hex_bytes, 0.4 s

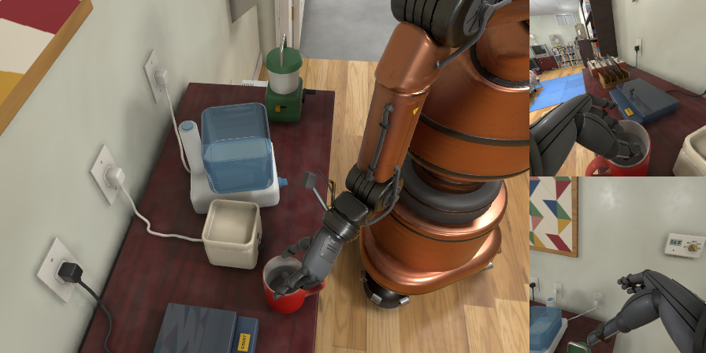R 94 334 948, -39 66 -64, -92 -27 28, 81, tips 13 -10 103, 18 89 104, 3 90 105, -11 90 102. L -3 682 325, -67 74 6, 16 6 99, 47, tips 13 -5 105, 17 -87 105, 3 -42 105, -10 -42 102. Camera 803, -4 79 62, 100 5 0

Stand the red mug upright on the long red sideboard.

80080080080080080000080080080080080080080080080080080080080080080080080080084A8007A4800800800800800800800800800800
